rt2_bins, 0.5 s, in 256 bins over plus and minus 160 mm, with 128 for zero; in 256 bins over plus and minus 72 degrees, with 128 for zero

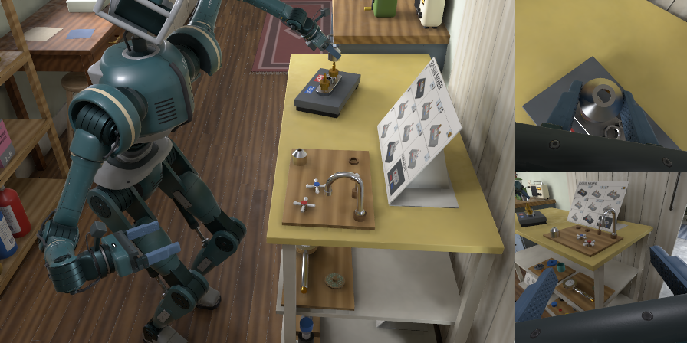R 333 -398 183, 52 85 -7, 84 -50 23, 110. L 354 691 167, 55 44 -71, 62 -78 -1, 45. Base. Camera 899 -1010 952, -37 71 -60, 90 44 -5

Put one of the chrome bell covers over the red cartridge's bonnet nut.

0 128 128 128 128 128 128 0 128 128 123 128 128 128 175 128 128 128
